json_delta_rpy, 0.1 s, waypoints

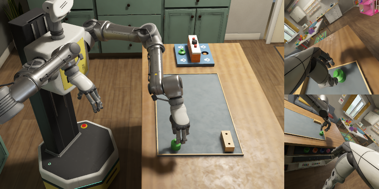R 378 -220 195, 0 0 -100, 98 -21 0, 104, tips 9 -10 133, 25 112 135, 7 113 135, -11 113 131. L 768 -144 80, 0 0 -100, -71 71 0, 41, tips 14 -22 134, 26 -79 135, 6 -79 135, -11 -43 71. Base. Camera 1056 -998 1052, -36 68 -63, 89 46 -2

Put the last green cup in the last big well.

{"right": {"position": {"x": 0.2, "y": 0.1, "z": 0.1}, "rotation": {"roll": -0.3, "pitch": -0.1, "yaw": 0.5}, "thumb": {"thumb_x": 0.0, "thumb_y": 0.1, "thumb_z": 0.0}, "index": {"index_x": 0.0, "index_y": -0.1, "index_z": 0.0}, "ring": {"ring_x": 0.0, "ring_y": -0.1, "ring_z": 0.0}}, "left": {"position": {"x": -0.9, "y": 1.7, "z": 0.7}, "rotation": {"roll": 0.2, "pitch": -0.1, "yaw": -0.5}, "grip": 0.39, "thumb": {"thumb_x": -0.3, "thumb_y": -0.2, "thumb_z": 0.0}, "index": {"index_x": 0.0, "index_y": 0.7, "index_z": 0.0}, "ring": {"ring_x": 0.0, "ring_y": -0.1, "ring_z": -1.1}}, "base": {"forward": 0.4, "left": -0.5, "turn_left": 0.1}}
